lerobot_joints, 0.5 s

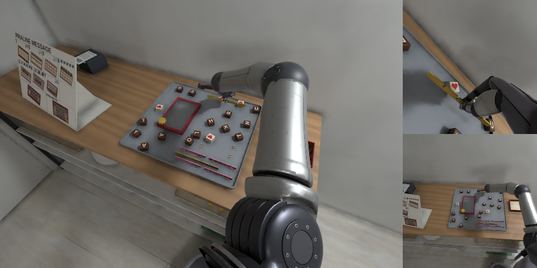R joints 123 61 11 69 -106 -44 98, 474 -599 858, 2 -8 -100, 25 -96 9, 0, tips 12 32 105, 14 42 105, 5 37 56, -8 35 50. Torso joints 760. Base. Head -46 52. Camera 103 -57 1426, 43 -44 -78, -72 -70 0
{"j1.pos": 122.9, "j2.pos": 60.9, "j3.pos": 10.5, "j4.pos": 69.0, "j5.pos": -106.3, "j6.pos": -43.8, "j7.pos": 97.6, "grip.pos": 0, "thumb_x.pos": 12.4, "thumb_y.pos": 32.0, "thumb_z.pos": 104.9, "index_x.pos": 14.1, "index_y.pos": 42.2, "index_z.pos": 105.2, "middle_x.pos": 5.4, "middle_y.pos": 36.9, "middle_z.pos": 55.7, "ring_x.pos": -8.3, "ring_y.pos": 34.8, "ring_z.pos": 49.6, "t1.pos": 759.6, "forward.pos": 0.0, "left.pos": 0.0, "turn_left.pos": 0.0, "pan.pos": -45.9, "tilt.pos": 51.6}

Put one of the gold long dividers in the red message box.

{"j1.pos": 151.3, "j2.pos": 70.2, "j3.pos": -6.4, "j4.pos": 88.3, "j5.pos": -120.1, "j6.pos": -53.9, "j7.pos": 102.8, "grip.pos": 0, "thumb_x.pos": 13.4, "thumb_y.pos": 41.5, "thumb_z.pos": 102.0, "index_x.pos": 14.8, "index_y.pos": 37.1, "index_z.pos": 103.2, "middle_x.pos": 5.4, "middle_y.pos": 36.9, "middle_z.pos": 56.3, "ring_x.pos": -8.3, "ring_y.pos": 34.8, "ring_z.pos": 49.5, "t1.pos": 759.6, "forward.pos": -0.1, "left.pos": -0.1, "turn_left.pos": 0.0, "pan.pos": -45.8, "tilt.pos": 51.6}
